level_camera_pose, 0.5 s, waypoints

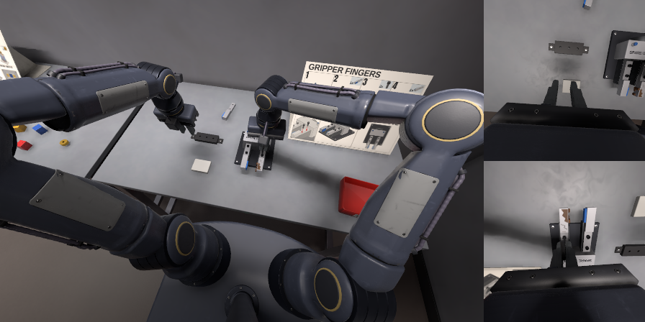R 76 527 382, 1 100 0, -99 1 14, 4. L -184 478 417, 5 98 20, 98 0 -21, 23. Base. Head 13 58. Camera 644, 0 85 52, 100 0 0
R519632346501600500401501514004 L454620354505598520598500479023 B500500500 E500500

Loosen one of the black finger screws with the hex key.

R519630346500600500430500571000
